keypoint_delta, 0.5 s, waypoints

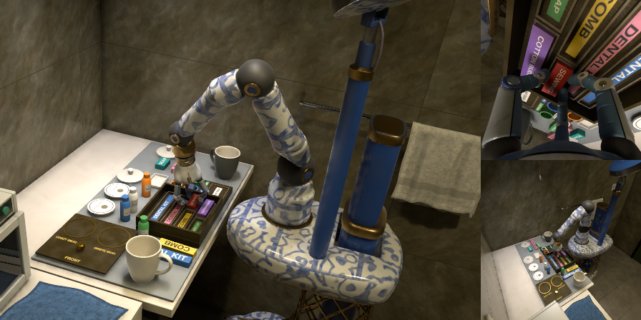R -54 917 1364, 17 98 10, -95 13 30, 28, tips 0 -27 147, 14 13 144, -15 13 144. Base. Camera 1798, 6 48 87, 99 -11 0

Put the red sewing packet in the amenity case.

R500500499512498497487501507t500493500i509504501m492504501 B500500500
